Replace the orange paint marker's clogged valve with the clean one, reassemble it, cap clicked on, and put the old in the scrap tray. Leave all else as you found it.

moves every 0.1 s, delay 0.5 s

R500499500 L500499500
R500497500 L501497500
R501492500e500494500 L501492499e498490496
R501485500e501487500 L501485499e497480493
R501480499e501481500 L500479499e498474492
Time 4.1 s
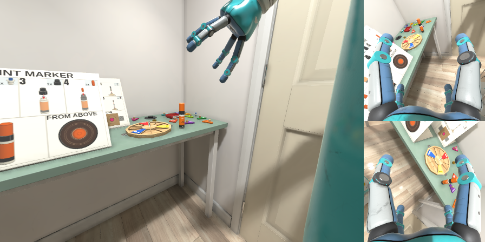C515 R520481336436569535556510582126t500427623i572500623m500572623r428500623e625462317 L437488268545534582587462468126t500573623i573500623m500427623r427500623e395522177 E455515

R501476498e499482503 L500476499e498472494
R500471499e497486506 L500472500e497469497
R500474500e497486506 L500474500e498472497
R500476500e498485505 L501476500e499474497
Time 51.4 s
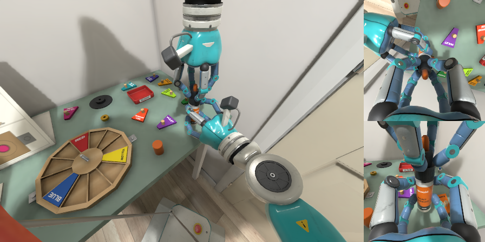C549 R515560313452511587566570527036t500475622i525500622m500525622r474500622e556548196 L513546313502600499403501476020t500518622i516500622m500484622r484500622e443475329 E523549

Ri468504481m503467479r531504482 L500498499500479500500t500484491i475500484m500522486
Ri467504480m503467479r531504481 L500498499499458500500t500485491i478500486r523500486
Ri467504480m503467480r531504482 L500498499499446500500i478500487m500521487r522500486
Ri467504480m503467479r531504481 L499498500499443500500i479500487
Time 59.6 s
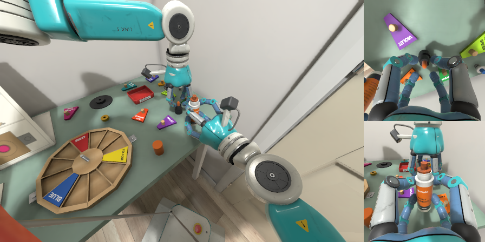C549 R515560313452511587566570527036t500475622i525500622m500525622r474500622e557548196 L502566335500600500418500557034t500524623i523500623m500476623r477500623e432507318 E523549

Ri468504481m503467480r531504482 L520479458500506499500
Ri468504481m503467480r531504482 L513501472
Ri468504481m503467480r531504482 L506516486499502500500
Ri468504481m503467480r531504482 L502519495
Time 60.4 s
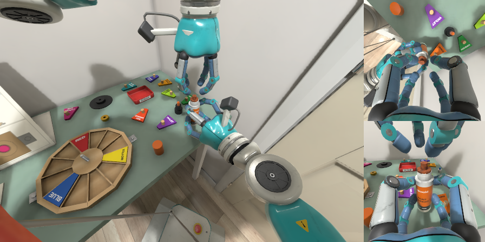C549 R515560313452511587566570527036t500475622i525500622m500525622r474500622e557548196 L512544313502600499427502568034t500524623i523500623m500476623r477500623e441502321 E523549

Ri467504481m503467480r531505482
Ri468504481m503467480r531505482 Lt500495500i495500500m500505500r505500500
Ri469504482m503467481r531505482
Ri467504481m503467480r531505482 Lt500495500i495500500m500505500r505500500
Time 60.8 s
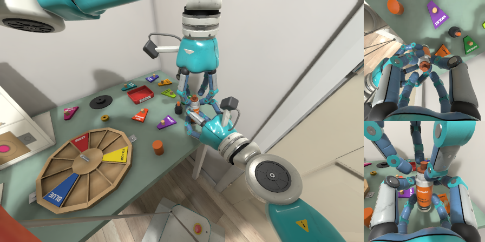C549 R516560313452511587566570527036t500475622i525500622m500525622r474500622e557548196 L512548313502600499427502568034t500524623i523500623m500476623r477500623e440504320 E523549

Ri468504481m503467480r531505482 Lt500495500i495500500m500505500r505500500
Ri468504481m503467480r531505482 Lt500495500i495500500m500505500r505500500
Ri468504481m503467480r531505482 Lt500495500i495500500m500505500r505500500
Ri468504481m503467480r531505482 Lt500495500i494500500m500505500r506500500
Ri468504481m503467480r531505482 Lt500495500i494500500m500505500r506500500
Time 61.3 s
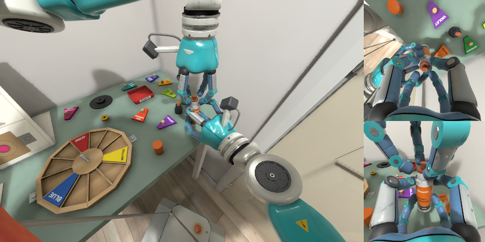C549 R515560313452511587566570527036t500475622i525500622m500525622r474500622e557548196 L512548313502600499427502568025t500519623i519500623m500480623r481500623e440504320 E523549

Ri468504481m503467480r531505482 Lt500499500i496500500r501500500
Ri468505481m503467480r531505482 Lt500496497i493500496m500507496r507500496
Ri468504481m503467480r531505482 L500497500t500492496i488500494m500511494r512500494
Ri468505481m503467480r531505482 L500490500t500491496i488500494m500511494r513500494
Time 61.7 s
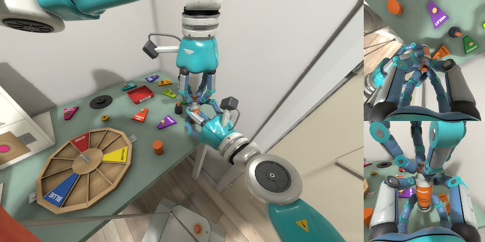C549 R515560313452511587566570527036t500475622i525500622m500525622r474500622e557548196 L512548313502600499427502568015t500514623i514500624m500485623r485500624e440504320 E523549

Ri468505482m503467481r531505482 L498484501i487500493m500513493r514500493
Ri467504481m503467480r531505482 L495484504500501500500t500492496i486500492m500513493r515500492
Ri468505481m503467480r531505482 L489493512500502500500t500491495i485500491m500513493r516500491
Ri468505481m503467480r531505482 L478510524500504500500t500490494i484500490m500514492r517500490
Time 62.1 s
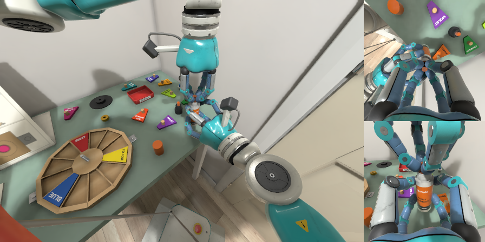C549 R515560313452511587566570527036t500475622i525500622m500525622r474500622e557548196 L512548313502600499427502568008t500510622i511500623m500488623r488500623e440503320 E523549

Ri468505481m503467480r531505482 L470526532501506500500i482500489m500516491r518500489
Ri468505482m503468481r531505482 L466535536501507501500t500489493i481500488m500517490r520500488
Ri468505481m503467480r531505482 L466538537501507501500
Ri467504481m503467480r531505482 L466539538500507501500
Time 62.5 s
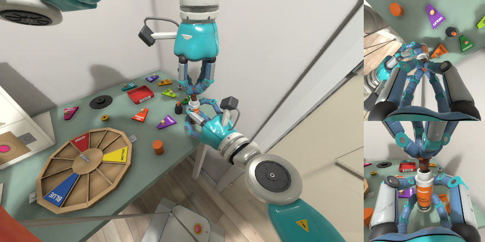C549 R515560313452511587566570527036t500475622i525500622m500525622r474500622e556548197 L510543316502600499428502569005t500509622i511500623m500490622r489500623e438501322 E523549

Ri468505481m503467480r531505482 L468538535500507501500
Ri468505481m503467480r531505482 L474534527501506500500
Ri469505482m503468481r531505482 L482528518501504500500
Ri468505481m503467480r531505482 L491520509501502500500
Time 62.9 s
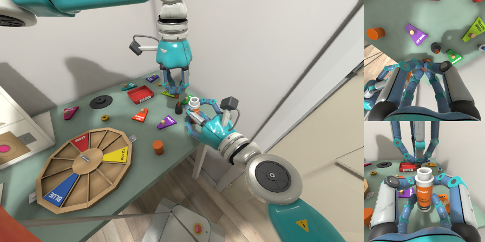C549 R516560313452511587566570527036t500475622i525500622m500525622r474500622e557548196 L497557331501600500435501576005t500508622i511500623m500491622r489500623e425502320 E523549

Ri468505481m503467480r531505482 L498512502
Ri468505481m503467480r531505482 L500505499
Ri468505481m503467480r531505482
Ri468505481m503467480r531505482
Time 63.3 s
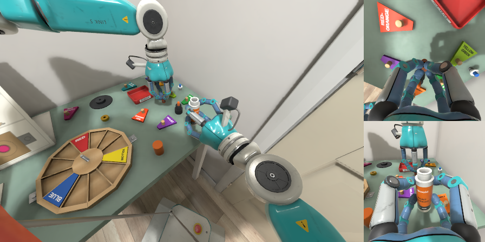C549 R516560313452511587566570527036t500475622i525500622m500525622r474500622e557548196 L486572343500600500441500581005t500508622i511500623m500491622r489500623e419505317 E523549

Ri468505481m503467480r531505482
Ri468505481m503467480r531505482 L500499499
Ri467505481m503467480r531505482 L500501500
Ri468505481m503467480r531505482 L500503500
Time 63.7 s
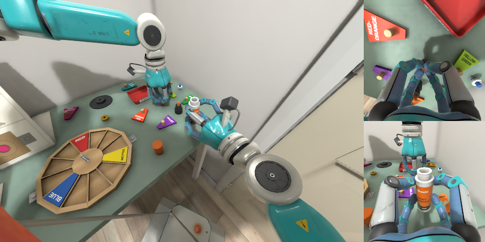C549 R515560313452511587566570527036t500475622i525500622m500525622r474500622e557548196 L485575343500600500442500581005t500508622i511500623m500491622r489500623e420506317 E523549

Ri468505481m503467480r531505482 L500503499
Ri468505481m503467480r531505482 L500499499
Ri468505481m503467480r531505482
Ri468505481m503467480r531505482
Ri469505482m503468481r531505482
Ri468505481m503467481r531505482
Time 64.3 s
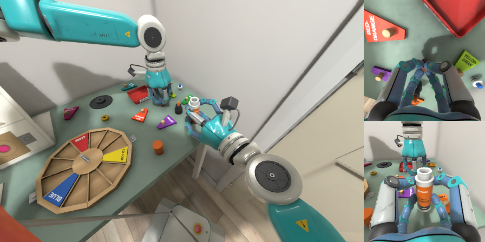C549 R515560313452511587566570527036t500475622i525500622m500525622r474500622e557548197 L485576344500600501442500581004t500508622i511500623m500491622r489500623e420506317 E523549

Ri468505482m503467481r531505482
Ri468505481m503467480r531505482 Lt500488493i480500487m500518489r521500487
Ri468505481m503467480r531505482 Lt500492495i484500490m500513492r516500490
Ri468505481m503468481r531505482 Lt500502499i497500496m500501497r504500496
Ri468505481m503467481r531505482 Lt500512500i509500499m500489500r491500499
Ri468505481m503467480r531505482 Lt500514501i512500500m500486501r488500500
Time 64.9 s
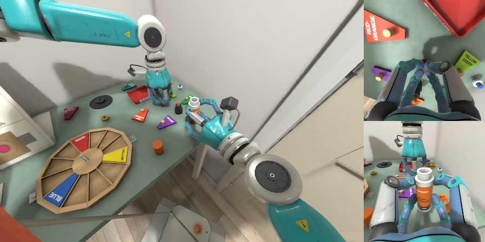C549 R516560313452511587566570527036t500475622i525500622m500525622r474500622e557548196 L485576344500600500442500581004t500508622i511500623m500491622r489500623e420506317 E523549

Ri468505481m503467480r531505482 Lt500513501i514500501m500485502r487500501
Ri468505481m503467480r531505482 Lt500506501i508500501m500492502r492500501
Ri468505481m503467480r531505482 Lm500497501r497500501
Ri468505481m503467481r531505482
Ri469505482m503468481r531505482 L500493499
Ri468505481m503467481r531505482 L500486500r501500500
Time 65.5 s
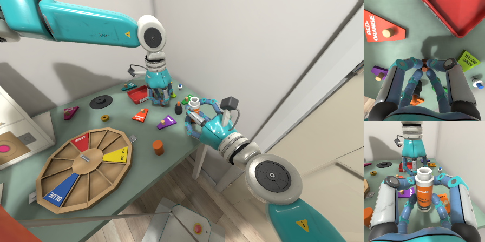C549 R515560313452511587566570527036t500475622i525500622m500525622r474500622e557548196 L485576344500600500442500581025t500520622i518500622m500481622r481500622e420506317 E523549

Ri468505481m503467480r531505482 L503481507501493499500
Ri468505481m503467480r531505482 L509480516502482498500
Ri469505482m503468481r531505482 L517481528502470496500
Ri468505481m503467481r531505482 L524484539502462494500
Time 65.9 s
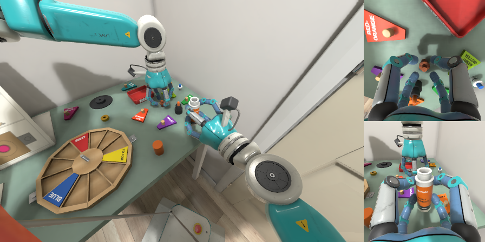C549 R515560313452511587566570527036t500475622i525500622m500525622r474500622e557548196 L485576343500600500442500581034t500524623i523500623m500476623r476500624e420506317 E523549

Ri468505481m503467480r531505482 L526488544502460493500
Ri468505481m503467480r531505482 L525492542502462493500
Ri468505481m503467480r531505482 L519497531501470494500
Ri468505481m503467480r531505482 L512502520501480496500
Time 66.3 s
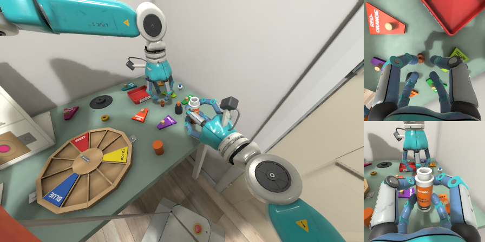C549 R515560313452511587566570527036t500475622i525500622m500525622r474500622e557548196 L488569348502600502428500570034t500524623i523500623m500476623r477500624e423504319 E523549

Ri468505481m503467481r531505482 L505503510501489498500
Ri469505482m503468481r531505482
Ri468505481m503467481r531505482
Ri468505481m503467480r531505482
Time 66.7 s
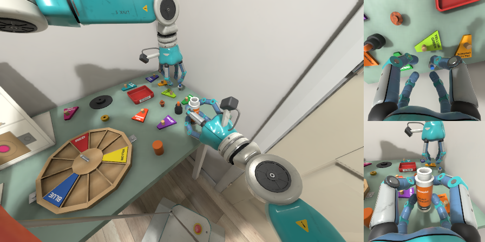C549 R515560313452511587566570527036t500475622i525500622m500525622r474500622e556548196 L499565367509599508402508521034t500524623i523500623m500476623r477500624e437503320 E523549

Ri468505481m503467480r531505482 L500499499t500498500i499500501m500502500r501500500
Ri468505481m503467481r531505482 L501503500t500497499i497500499m500505498r505500498
Ri468505481m503467481r531505482 L502509502t500499500i499500500m500501500r501500500
Ri468505481m503467480r531505482 L503514502i499500500m500501500
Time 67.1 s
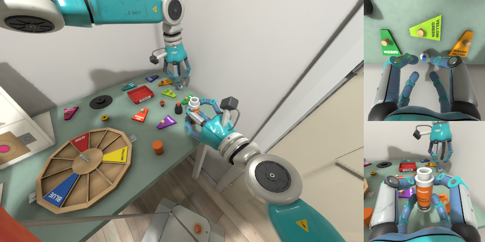C549 R515560313452511587566570527036t500475622i525500622m500525622r474500622e557548196 L501566371511599510401510507034t500524623i524500623m500476623r477500624e439503320 E523549

Ri468505481m503467480r531505482 L503516502
Ri468505481m503467481r531505482 L502516501
Ri468505481m503467481r531505482 L501514501
Ri468505481m503467480r531505482 L500509500
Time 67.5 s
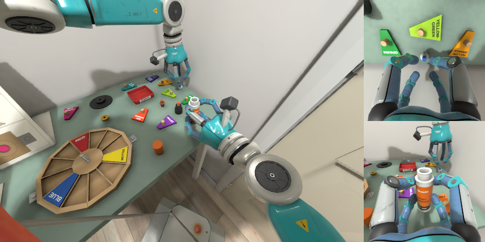C549 R515560313452511587566570527036t500475622i525500622m500525622r474500622e557548196 L501568371511599510401510507029t500522623i522500623m500479622r479500623e441504320 E523549

Ri468505481m503467480r531505482
Ri468505481m503467480r531505482
Ri468505481m503467480r531505482
Ri468505481m503467481r531505482 Lt500499500i498500500m500502500r502500500
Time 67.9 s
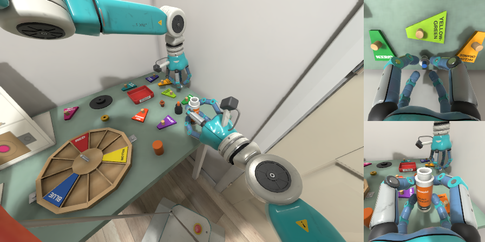C549 R516560313452511587566570527036t500475622i525500622m500525622r474500622e557548196 L502575372511599510401510507030t500522623i522500623m500479623r478500623e445506319 E523549

Ri468505481m503468481r531505482 Lt500495500i495500500m500505500r506500500
Ri468505481m503467480r531505482 Li495500500
Ri469505482m503467481r531505482 Lt500495500i495500500m500505500r506500500
Ri468505481m503467480r531505482 Lt500495500i495500500m500505500r506500500
Ri468505482m503468481r531505482 Lt500495500i495500500m500505500r506500500
Ri468505482m503468481r531505482 Lt500495500i495500500m500505500r506500499
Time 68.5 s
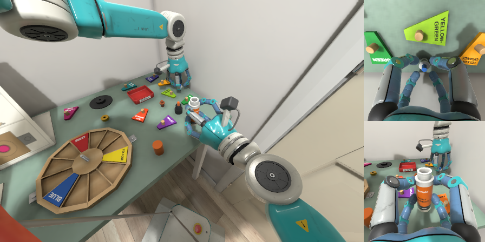C549 R515560313452511587566570527036t500475622i525500622m500525622r474500622e557548196 L502576372511599510401510507028t500521623i521500623m500480623r480500624e445506318 E523549

Ri468505481m503467480r531505482 Lt500495500i494500500m500505500r507500499
Ri468505482m503467481r531505482 Lt500495500i494500500m500506500r506500500
Ri468505481m503467481r531505482 Lt500495500i500500499m500501499r501500499
Ri468505481m503467481r531505482 Lt500495500i501500499
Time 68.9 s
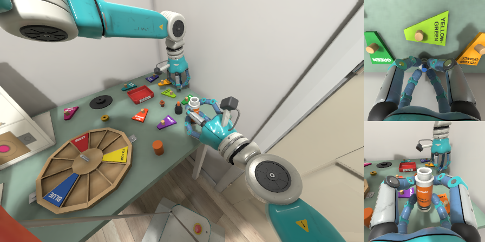C549 R515560313452511587566570527036t500475622i525500622m500525622r474500622e557548196 L502576372511599510401510507015t500514623i515500623m500486623r487500624e445506318 E523549

Ri469505482m503468481r531505482 Lt500496498i492500496m500509496r509500495
Ri468505481m503468481r531505482 Lt500493495i484500493m500518491r517500492
Ri468505481m503467480r531505482 Lt500489492i478500488m500526485r523500487
Ri468505481m503467480r531505482 Lt500488492i478500487m500524486
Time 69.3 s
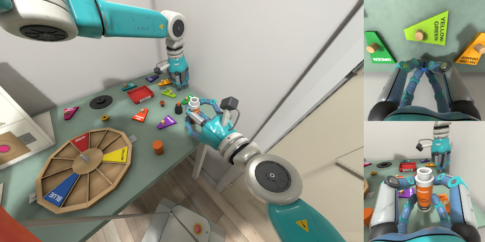C549 R515560313452511587566570527036t500475622i525500622m500525622r474500622e557548196 L502576372511599510401510507008t500509624i511500624m500489624r489500625e445506319 E523549

Ri468505481m503467480r531505482 L500495499i477500486m500524485
Ri468505481m503467481r531505482 L500487498500501500500
Ri467505481m503467480r531505482 L502478489500505501500t500490493i481500488
Ri468505481m503467480r531505482 L505471476500510502500r520500487
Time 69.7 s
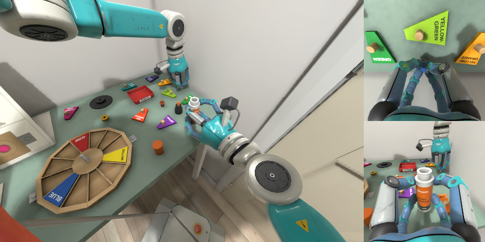C549 R515560313452511587566570527036t500475622i525500622m500525622r474500622e557548197 L502576372511599510401510507006t500507622i511500624m500488625r492500623e445506319 E523549

Ri468505482m503467481r531505482 L506467463499513503500
Ri468505481m503467481r531505482 L507465455499515503500
Ri468505481m503468481r531505482 L508465452499516503500
Ri468505481m503468481r531505482 L509465450498517503500
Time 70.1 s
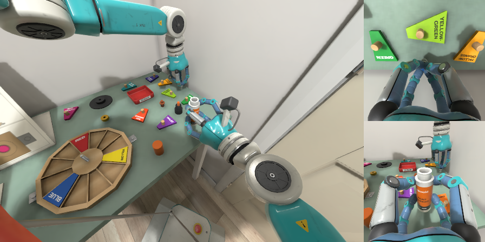C549 R516560313452511587566570527036t500475622i525500622m500525622r474500622e557548196 L503571370511599509401510510004t500506622i509500623m500489624r492500623e443505319 E523549

Ri468505481m503467480r531505482 L509465450498517503500
Ri468505481m503467480r531505482 L509466449498517503500
Ri468505481m503467480r531505482 L509467448498517503500
Ri468505481m503468481r531505482 L509470447497517503500
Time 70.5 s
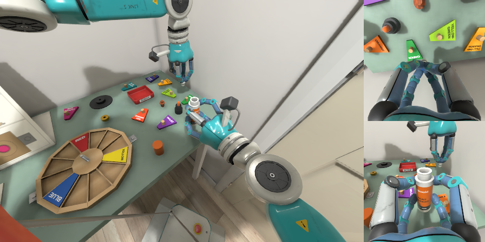C549 R515560313452511587566570527036t500475622i525500622m500525622r474500622e557548196 L506557352508599507405506531004t500506622i509500623m500489624r492500623e435503321 E523549

Ri468505481m503467481r531505482 L508480452497515502500
Ri468505481m503467480r531505482 L507493460498512501500
Ri468505481m503467480r531505482 L505503475499508501500
Ri468505481m503468481r531505482 L502509489499504501500
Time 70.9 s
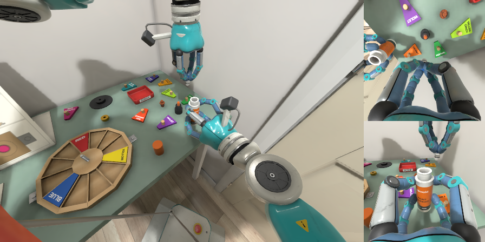C549 R515560313452511587566570527036t500475622i525500622m500525622r474500622e557548196 L509543330505600503416503554004t500506622i509500623m500489624r492500623e436499322 E523549

Ri468505481m503467481r531505482 L501508497
Ri468505481m503467480r531505482 L500504500t500490494i482500489m499523485r521500486
Ri468505481m503467480r531505482 Lm499523485
Ri468505481m503467481r531505482 Lm499523485
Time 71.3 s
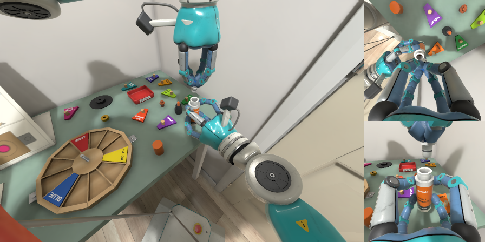C549 R516560313452511587566570527036t500475622i525500622m500525622r474500622e557548196 L512540314503600500427502568004t500506622i509500623m500489624r492500623e441500322 E523549

Ri469505482m503468481r531505482 Lm499523485
Ri468505481m503468481r531505482 L499499500499500499500m498523485
Ri468505481m503467481r531505482 L499499500497500497500m498523485
Ri468505482m503467481r531505482 L498501501496500496500m498523485
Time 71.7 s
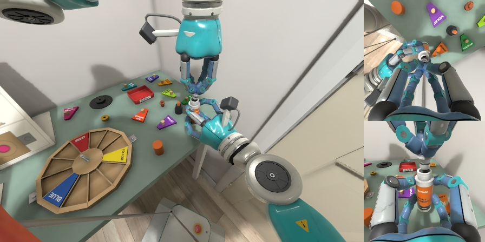C549 R515560313452511587566570527036t500475622i525500622m500525622r474500622e557548196 L513542313502600499427502569004t500506622i509500623m500489624r492500623e441501322 E523549

Ri469505482m503467481r531505482 L498502501496500496500m498523485
Ri468505481m503467480r531505482 L499504500497500498500m498523485
Ri468505482m503468481r531505482 L500504500t499490494m498523485
Ri468505481m503468481r531505482 L500504499t499490494m498523485
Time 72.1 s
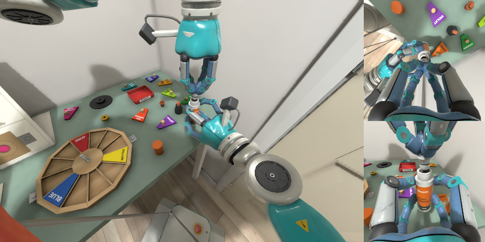C549 R515560313452511587566570527036t500475622i525500622m500525622r474500622e557548196 L512542313504600497427505569004t500506622i509500623m500489624r492500623e439501321 E523549

Ri468505481m503467480r531505482 L500503499t499490494m498523485
Ri468505481m503467480r531505482 L500503499t499490494m498523485
Ri468505481m503467481r531505482 L500504499t499490494m498523485
Ri468505481m503467480r531505482 L500504499t499490494m498523485
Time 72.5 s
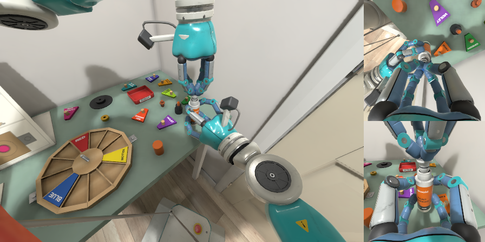C549 R515560313452511587566570527036t500475622i525500622m500525622r474500622e557548196 L512544314508599493428510568004t500506622i509500623m500489624r492500623e437503321 E523549

Ri468505481m503468481r531505482 L500504500t499490494m498523485
Ri469505482m503468481r531505482 L500503500t499490494m497523485
Ri469505482m503467481r531505482 L500503499t499490494m497523485
Ri469505482m503467480r531505482 L500504499t499490494m497523485
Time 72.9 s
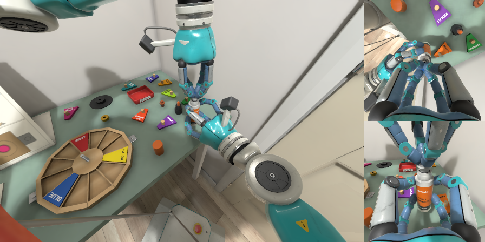C549 R515560313452511587566570527036t500475622i525500622m500525622r474500622e557548196 L512546314507599493428510568004t500506622i509500623m500489624r492500623e437504320 E523549

R500498499i469505482m503467480r531505482 L500499499t499490494i483501490m497523485
Ri469505482m503466479r531505482 Lt499490494m497523485
Ri469505482m503468481r531505482 Lt499490494i483501490m497523485
Ri469505482m503468481r531505482 L499499500t499490494i483501490m497523485
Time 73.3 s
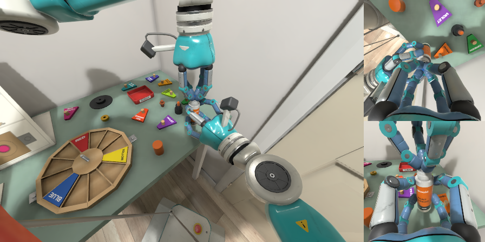C549 R516560313452511587566570527036t500475622i525500622m500525622r474500622e557548196 L512548314508599493428510568004t500506622i509500623m500489624r492500623e437505320 E523549

Ri469505482m503467481r531505482 Lt499490494i483501490m497523485r522501485
R500499500i469505482m503467480r531505482 Lt499490494i483501490m497523485r522501485
Ri468505481m503467480r531505482 L500499499t499491495i484501491m498521487r520501487
Ri468505482m503468481r531505482 Lt500496498i493500497m499510495r509500495
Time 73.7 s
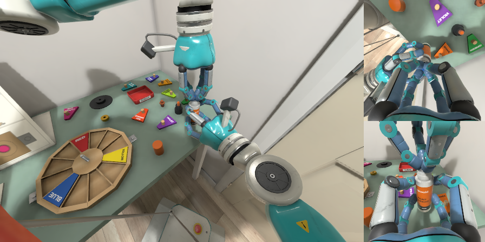C549 R516560313452511587566570528036t500475622i525500622m500525622r474500622e557548196 L512548314508599493428510568004t500506622i509500623m500489624r492500623e437505320 E523549

Ri468505481m503467481r531505482 Lt500501500i501500500m500499500r499500500
Ri469505482m503467481r531505482 Lt500502500i502500500m500498500r498500500
Ri469505482m503467480r531505482 Lt500503500i503500500m500497500r497500500
Ri469505482m503467481r531505482 Lt500504499i504500499m500497499r497500499
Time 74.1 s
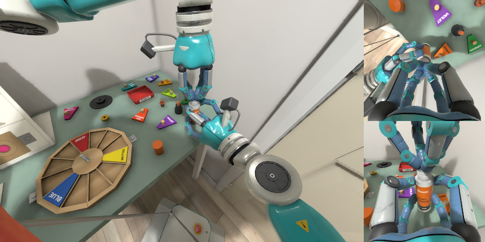C549 R516560313452511587566570527036t500475622i525500622m500525622r474500622e557548197 L512548314508599493428510568004t500506622i509500623m500489624r492500623e437504320 E523549

Ri468505482m503468481r531505482 Lt500510500i510500499m500492499r489500499
Ri468505481m503468481r531505482 Lt500512501i512500500m500490499r487500500
Ri468505481m503467480r531505482 Lt500511501i509500500m500492499
Ri468505481m503467480r531505482 Lr494500501
